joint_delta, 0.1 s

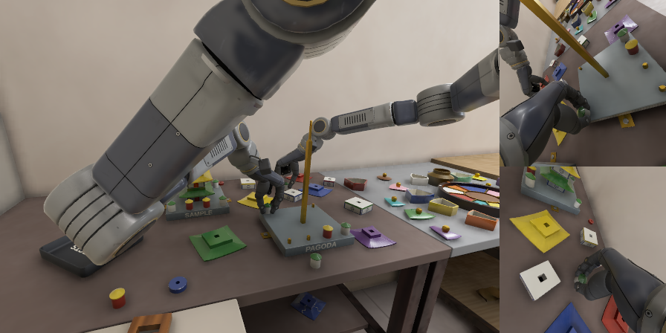R joints 19 68 -94 50 94 -40 -32, 620 -36 20, 0 0 -100, 57 82 0, 10, tips 16 33 124, 25 56 125, 7 61 125, -10 43 56, -22 42 51. L joints 63 44 -94 101 63 -63 -44, 426 107 38, 11 4 -99, -26 97 1, 10, tips 15 -33 124, 24 -57 125, 5 -60 125, -10 -43 56, -22 -41 51. Torso joints 562. Camera -125 319 334, 92 -27 -29, -28 -96 1

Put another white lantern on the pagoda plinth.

R500500500500500500500490t502521493i498490496m499490495r500500500l500500500 L507496495504493505502490t501500500i500501500m500501500r500500500l500500500
